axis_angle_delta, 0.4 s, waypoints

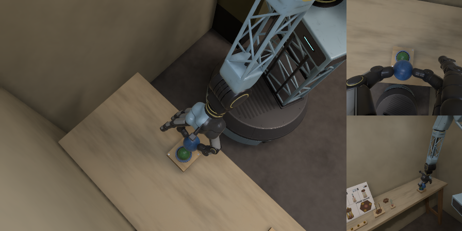R 618 256 956, 40 14 -90, 42 -91 5, 41, tips 0 -36 158, 30 95 176, 0 28 161, -30 95 176. Camera 756 431 1909, -12 -28 -95, -92 40 0

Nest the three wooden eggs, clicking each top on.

position: 3.1 1.4 -2.0; gripper: 2.6; thumb: 0.0 1.3 -0.5; index: 0.0 0.0 -0.1; middle: 0.0 -2.0 -0.9; ring: 0.0 0.1 0.0
